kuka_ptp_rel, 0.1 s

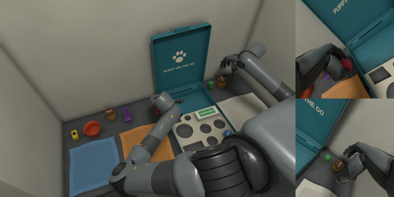R joints 4 26 -5 112 14 -78 23, 556 -324 178, 0 1 -100, 99 -14 -1, 80, tips 17 -2 124, 28 94 125, 6 95 125, -17 95 121. L joints 29 46 -59 107 16 -61 62, 559 115 110, 0 0 -100, -99 15 0, 41, tips 17 -17 123, 26 -74 124, 6 -76 124, -14 -43 56. Torso joints 752. Base. Camera 6 382 930, 61 -23 -76, -44 -89 -9

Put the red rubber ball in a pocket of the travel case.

L: PTP_REL {A1 -0.09, A2 0.75, A3 -0.54, A4 1.62, A5 0.26, A6 0.44, A7 -1.72}
L: GRIP(26.5)
